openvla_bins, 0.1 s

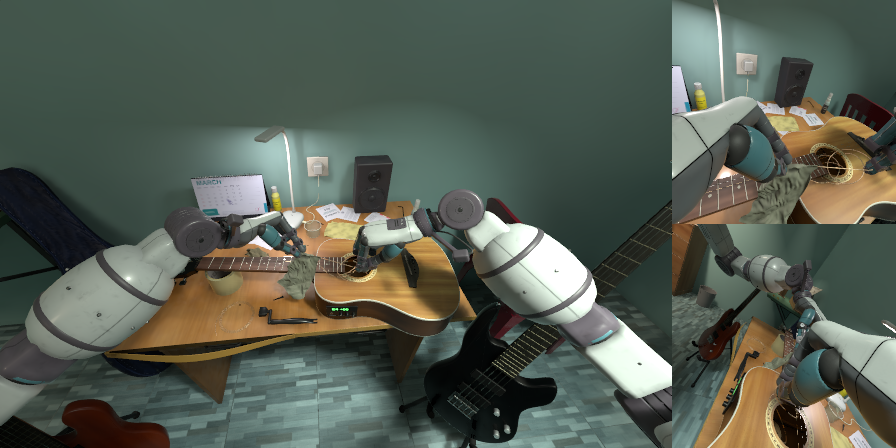R 67 103 607, -34 70 63, -94 -31 -16, 0, tips 20 51 153, 25 65 155, 8 56 79. L -100 66 646, 67 61 41, -14 65 -75, 0, tips 12 -52 152, 26 -62 154, 9 -56 79. Base. Head -6 40. Camera 638, 0 -76 -64

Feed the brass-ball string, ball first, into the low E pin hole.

128 128 128 128 128 128 0 128 128 128 128 128 128 128 128 128 128 128 128 128 128 128 1 128 128 128 128 128 128 128 128 128 128 128 128 128 128
